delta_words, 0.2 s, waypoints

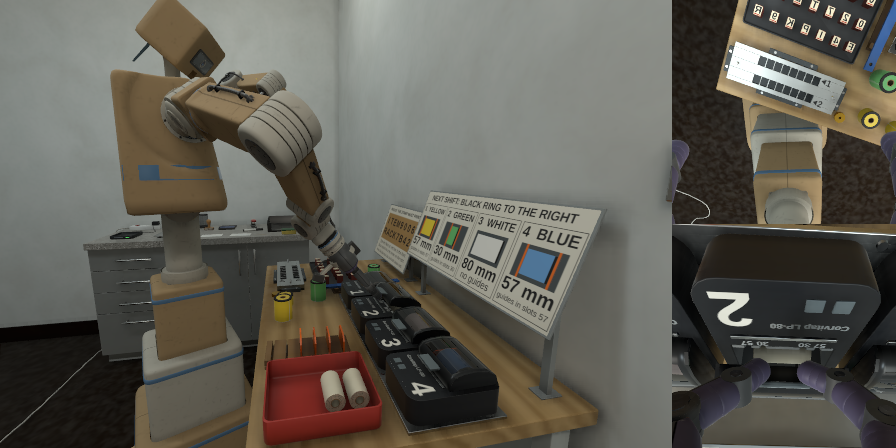R 91 281 694, 63 76 13, -20 0 98, 18, tips 0 -18 146, 0 17 146. L -164 4 1052, 0 100 0, 55 0 -84, 126, tips 0 75 146, 0 -74 147. Base. Camera 367, 0 16 99, 100 1 0

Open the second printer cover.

R right 26 up 32 away 5 tipaway 0 open 1t500500500i500500500 L right 0 B500500500
